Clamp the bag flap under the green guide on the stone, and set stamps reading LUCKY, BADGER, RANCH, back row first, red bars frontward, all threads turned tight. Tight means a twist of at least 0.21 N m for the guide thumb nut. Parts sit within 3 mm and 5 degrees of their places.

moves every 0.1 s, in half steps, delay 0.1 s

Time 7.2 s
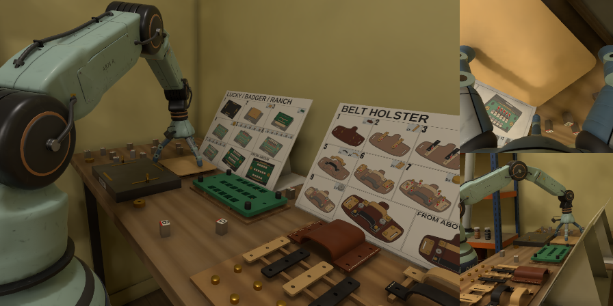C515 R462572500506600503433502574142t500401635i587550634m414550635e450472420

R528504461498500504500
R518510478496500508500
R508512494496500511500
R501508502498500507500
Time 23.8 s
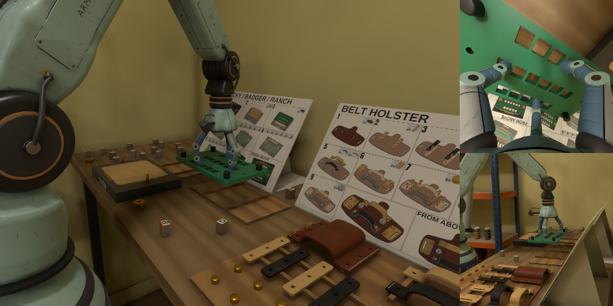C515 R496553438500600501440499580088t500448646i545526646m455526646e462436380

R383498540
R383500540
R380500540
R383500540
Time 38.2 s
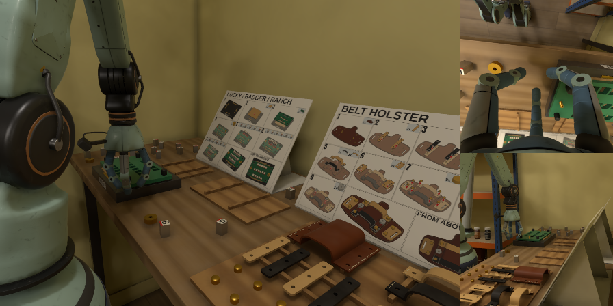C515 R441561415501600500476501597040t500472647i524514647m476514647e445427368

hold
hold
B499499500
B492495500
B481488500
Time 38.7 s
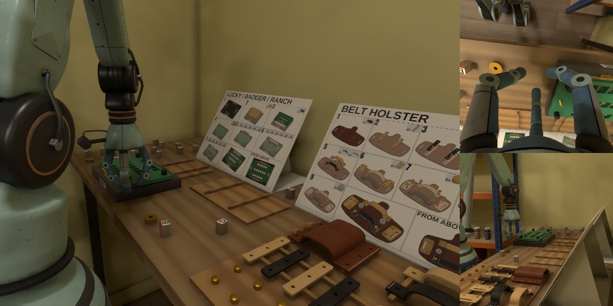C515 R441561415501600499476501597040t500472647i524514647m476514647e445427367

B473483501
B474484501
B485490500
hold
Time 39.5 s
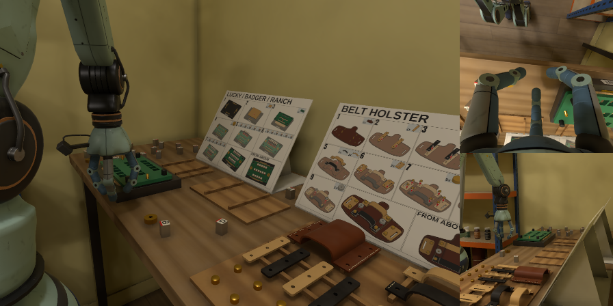C515 R437561404501600500476501597040t500472647i524514647m476514647e441427355

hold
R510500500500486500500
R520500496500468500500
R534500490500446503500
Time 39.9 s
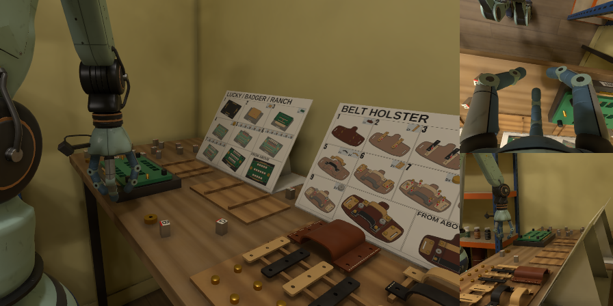C515 R438561403501600500469501595040t500472647i524514647m476514647e441426355

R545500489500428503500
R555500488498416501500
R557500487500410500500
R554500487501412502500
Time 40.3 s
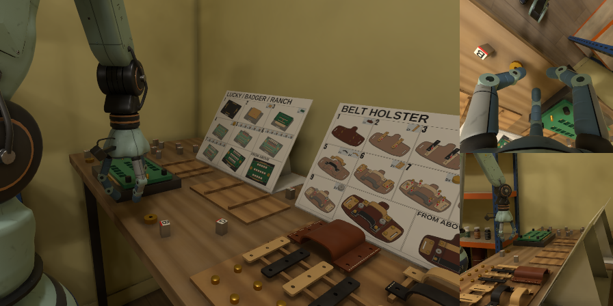C515 R447561401500600500429500571040t500472647i524514647m476514647e443426353

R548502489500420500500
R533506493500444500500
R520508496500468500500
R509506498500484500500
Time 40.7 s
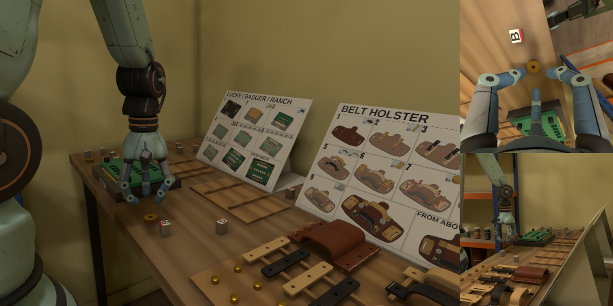C515 R457562399498600500402498519040t500472647i524514647m476514647e446427353

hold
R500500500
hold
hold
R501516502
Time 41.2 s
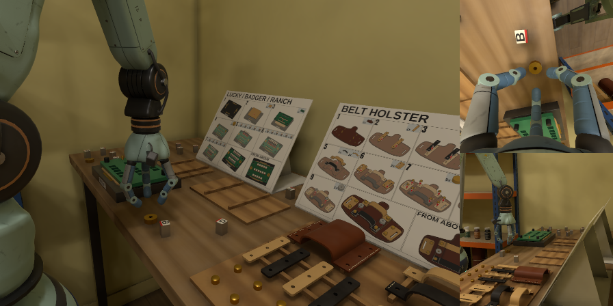C515 R458562399498600500401498515040t500472647i524514647m476514647e447427353

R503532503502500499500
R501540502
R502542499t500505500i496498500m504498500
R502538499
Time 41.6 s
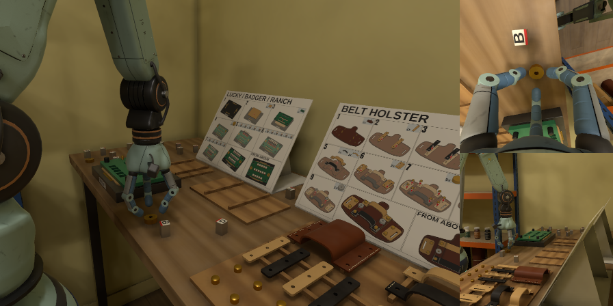C515 R459569399499600500401499515040t500472647i524514647m476514647e449429359

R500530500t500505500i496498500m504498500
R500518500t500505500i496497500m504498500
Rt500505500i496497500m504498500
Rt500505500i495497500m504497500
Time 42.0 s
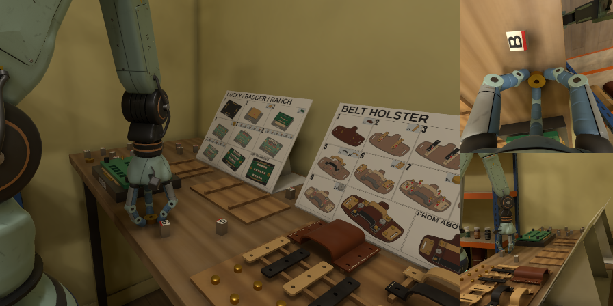C515 R459574399499600501401499515028t500478647i519511647m480511647e451433365

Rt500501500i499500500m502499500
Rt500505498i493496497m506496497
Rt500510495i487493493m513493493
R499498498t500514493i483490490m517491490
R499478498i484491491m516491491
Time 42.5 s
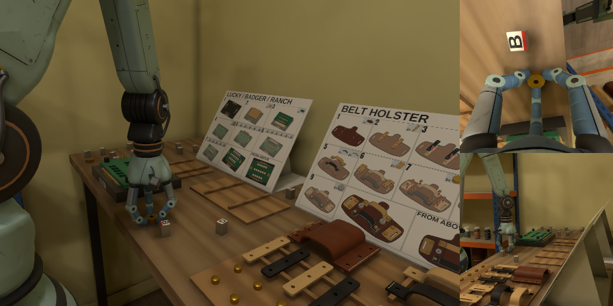C515 R459574399499600501401499515024t500480647i517510647m482510646e451432365

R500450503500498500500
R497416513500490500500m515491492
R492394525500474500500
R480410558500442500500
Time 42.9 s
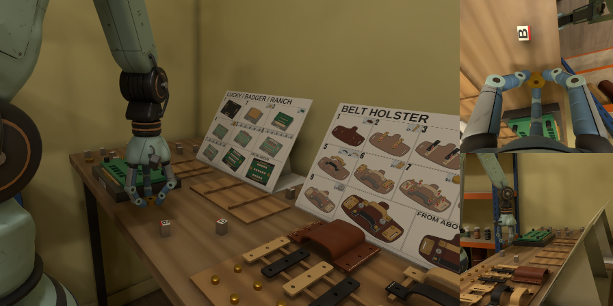C515 R458561401499600501400499509023t500481646i517510646m483510646e447428355

R471442591498410501500
R467474608497394500500
R467494608500392500500
R469502601501398502500
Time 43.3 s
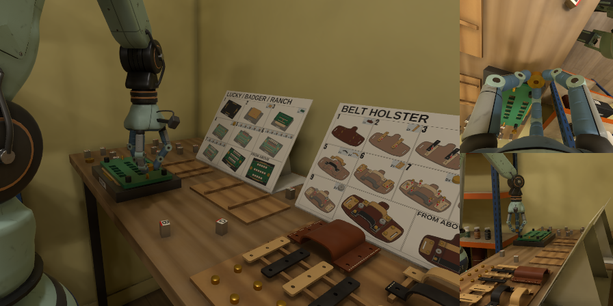C515 R452550420500600499417499444023t500481646i517510646m483510646e444427356

R470506592501406502500
R476518572501424502500
R484528552501446502500
R492536528503472500500
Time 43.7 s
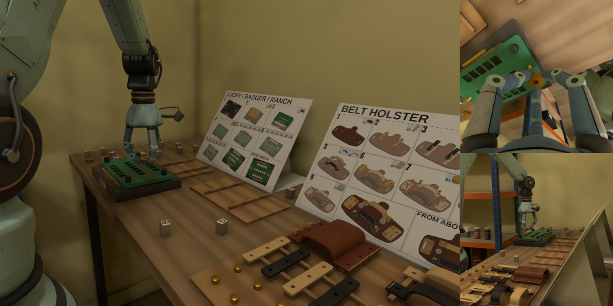C515 R446552438500600499468499405023t500481646i517510646m483510646e443434371

R496538508502490499500
R500524500
hold
hold
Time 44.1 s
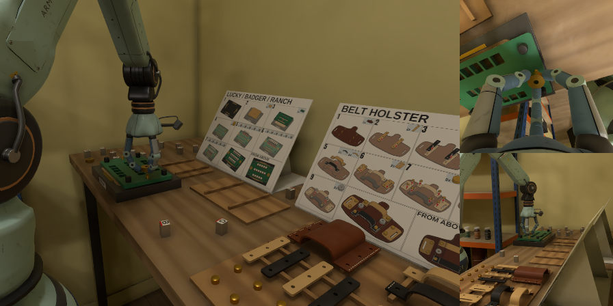C515 R445558440500600499476499403023t500481646i517510646m483510646e443437377

R500500500
hold
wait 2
R502506499
R502512499
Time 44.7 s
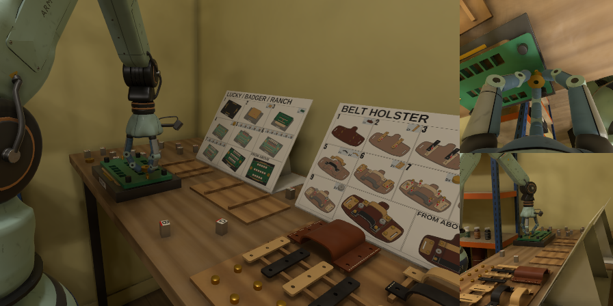C515 R445559440500600499476499403023t500481646i517510646m483510646e444437377

R502518499
R502522499
R500514500
R499504498
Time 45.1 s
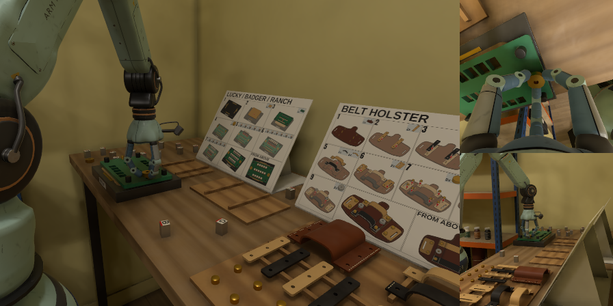C515 R446562440500600499475499403023t500481646i517510646m483510646e444439379

hold
hold
R499502498500550500500
R499502498500600500500
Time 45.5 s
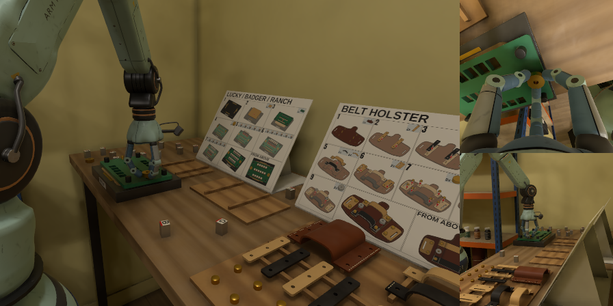C515 R446562440500600500470500404023t500481646i517509646m483510646e444439380

R499502498500616500500
R499502498500618500500
R499502498502618499500
R499502498500620497500
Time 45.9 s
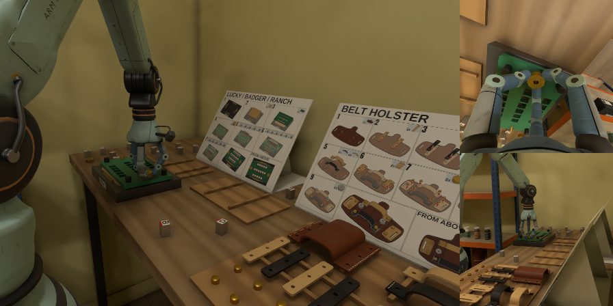C515 R446563440500600500413500451023t500481646i517509646m483510646e444439379

R498502501500618500500
R498502501500620500500
R500502500500618500500
R498502501500620500500m514490492
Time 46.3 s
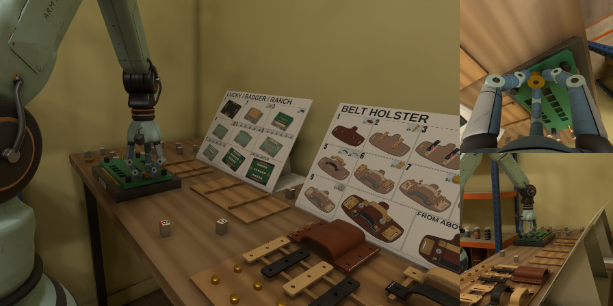C515 R445563440500600500407500537023t500481646i517509646m483510646e444439379

R498502501500620500500
R500502500500620497500
R500502500500618497500
R500502500500618500500
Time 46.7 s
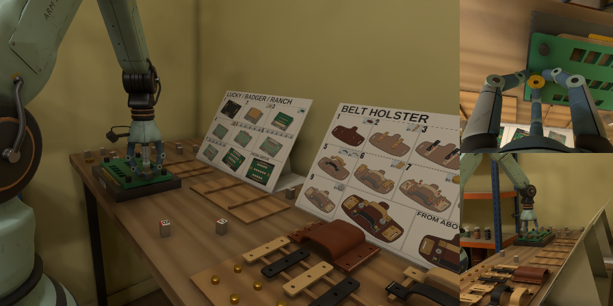C515 R445563440501600500481501598023t500481646i517509646m483510646e444439380

R501502502500620500500
R501502502500620500500
R500502500502620499500
R502502499502618499500
